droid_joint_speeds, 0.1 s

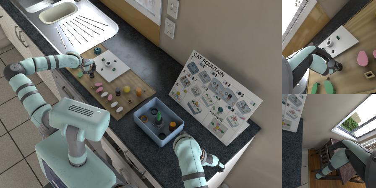R joints 153 105 -104 129 -145 144 -144, 365 -361 285, 0 0 -100, 64 -77 0, 81, tips 13 -10 103, 18 89 104, 3 90 105. L joints 76 110 -81 110 92 -46 52, 477 485 60, 0 0 -100, -98 -18 0, 23, tips 13 -22 104, 20 -57 105, 6 -57 106. Torso joints 212. Base. Camera -83 -455 1269, 43 41 -80, 69 -72 0

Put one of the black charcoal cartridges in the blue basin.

[0.00, 0.00, 0.00, 0.00, 0.00, 0.00, 0.00, 0.00, 0.000, 0.000, 0.000, 0.000, 0.000, 0.000, 0.000, 0.000, 0.000, 0.15, -0.02, 0.17, 0.09, 0.30, -0.25, -0.19, 0.90, 0.000, 0.000, 0.000, 0.000, 0.000, 0.000, 0.000, 0.000, 0.000, 0.000, 0.000, 0.000, 0.00]
